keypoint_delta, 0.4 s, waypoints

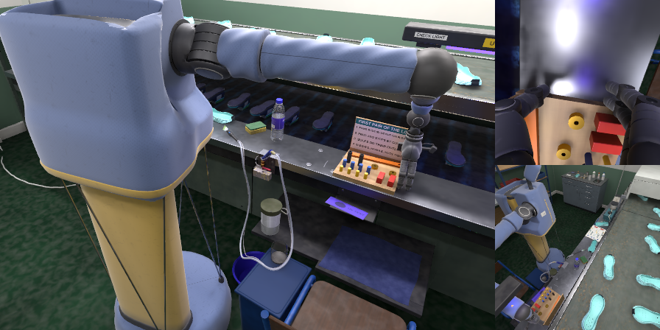R 655 788 1111, 8 100 -3, -43 0 -90, 100, tips 0 -62 177, 15 60 178, -15 61 178. Base. Camera 1562, 0 55 83, 100 -1 0

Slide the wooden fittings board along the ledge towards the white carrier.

R491500506501500505498500496t500500500i500500500m500500500 B500500500
